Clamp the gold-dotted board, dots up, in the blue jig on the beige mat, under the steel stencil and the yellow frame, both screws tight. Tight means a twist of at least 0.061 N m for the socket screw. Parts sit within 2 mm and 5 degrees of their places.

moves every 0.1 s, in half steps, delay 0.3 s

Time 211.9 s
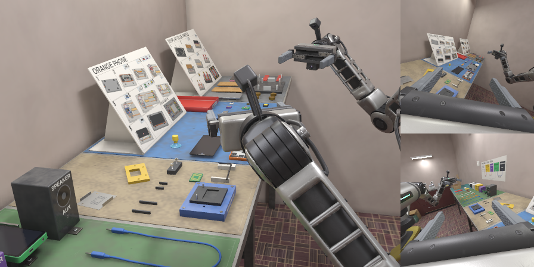C520 R567552521441507420419495559110e642600539 L518551413493507600600495507110e567601342

hold
R500494500 L500494500
R500482500e500482500 L500482500e500482500
R500466500e500464500 L500466500e502464500
R500454500e500454502 L500454500e498456500
R500448500e498454504 L500448500e494454498
R500452500e498456502 L500452500e496454498
R500458500e500458500 L500458500e500458500
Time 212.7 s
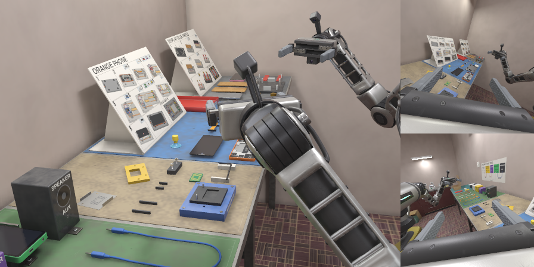C520 R567546521441507420419495559110e642596539 L518546413493507600600495507110e566597341

R500466500e502464496 L500466500e506464502
R500482500e504474492 L500482500e510474504
hold
R500500500
hold
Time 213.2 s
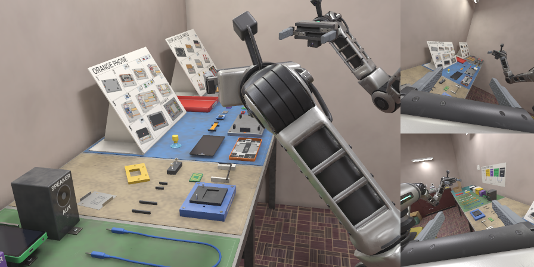C520 R567535521441507420419495559110e642584539 L518534413493507600600495507110e566585341

hold
hold
B503500504
B509500516
B518500531
L498500500 B527501545
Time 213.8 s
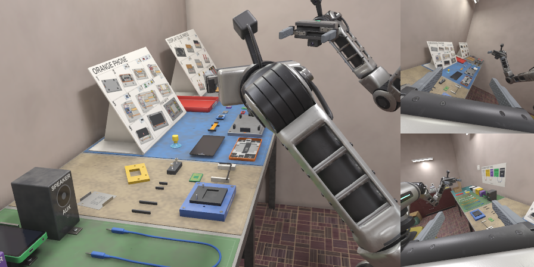C520 R567535521441507420419495559110e642583539 L518534413493507600600495507110e567584342

R496500500 B534502557
R496500498 L498500498 B538503565
B540503569
B541502570
B539502568
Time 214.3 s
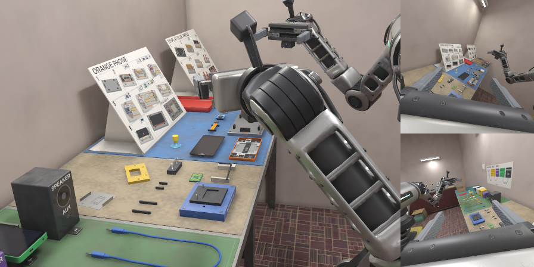C520 R546535517452507412412495548110e618583545 L511534404480507598598495520110e569584340

B536502562
B530502552
B523501539
L502500502 B514501525
B506500511
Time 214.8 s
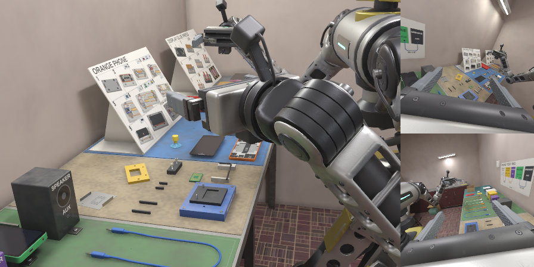C520 R506535502476507403403495523110e569583547 L502534383456507589589495545110e575584336

R504500502 L500500502
hold
R500500502
hold
hold
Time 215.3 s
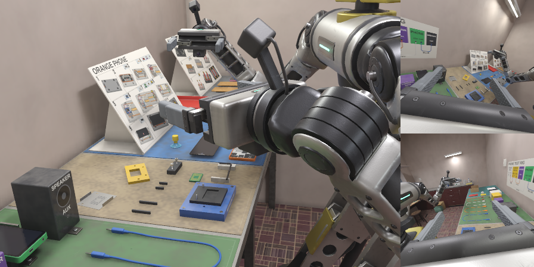C520 R495535494485507401401495515110e553583545 L500534376448507585585495552110e577584336

hold
R500502498
R496506494504500498500
R490516484508500494500
R486528474514500492500
R482542464518500490500
R478554458524502486500
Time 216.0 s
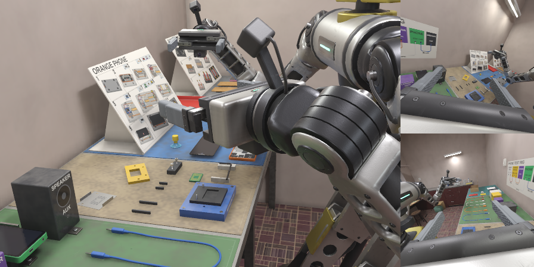C520 R495535494484508402401495515110e553583545 L500534376448507585585495552110e577584336

R478568454530502486500e492482514
R482580454534502486500e492478518
R484590456536504486500e492480516
R488598462540504488500e490478514
R494602470542504488500e490478514
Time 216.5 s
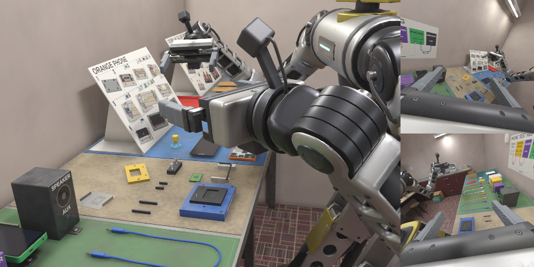C520 R489548484486529405401503515110e550579547 L500534376448507585585495552110e577584336

R500606482542504490500e492478516
R504604490540504494500e496478516
R508598500538504496500e496478514
R512590506536502498500e496480514
R512580510532500498500e496482512
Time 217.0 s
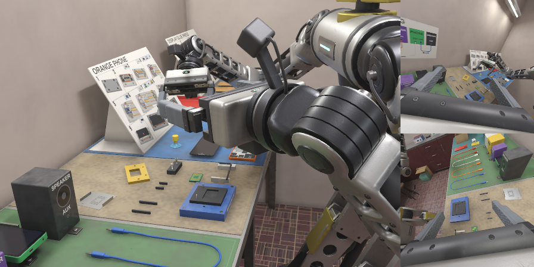C520 R487572475488560421402508520110e548574551 L500534376448507585585495552110e577584336

R512566514526500500500e498484510
R512554516520502500500e502488508
R510540512516500500500e500492506
R508526508510500500500e500494504
R504512504506500500500e500496502
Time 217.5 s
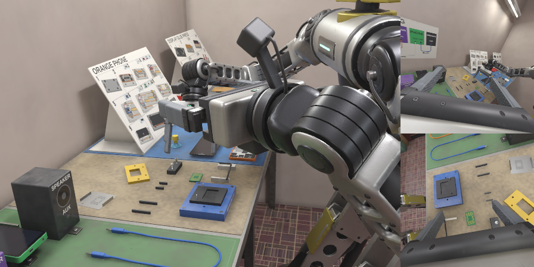C520 R490599476489584447403502524110e547569554 L500534376448507585585495552110e577584336

hold
R500500500
hold
hold
hold
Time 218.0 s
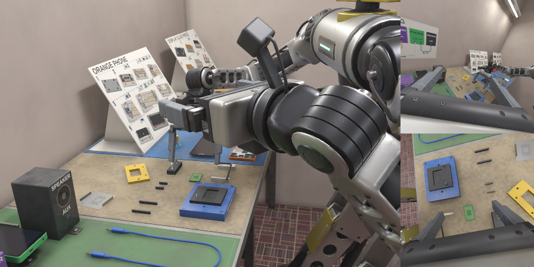C520 R491605478488588455403500524110e547567555 L500534376448507585585495552110e577583336

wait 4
R500500500500500500460
R500500500500500500460
R500500500500500500460
R500500500500500500470
hold
hold
R502510500
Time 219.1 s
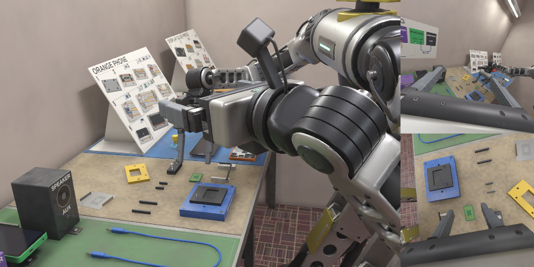C520 R491605478489588455403500524062e547567555 L500534376448507585585495552110e577584336

R504528502500498500500
R504540502
R500540502
R500532500
R502522500
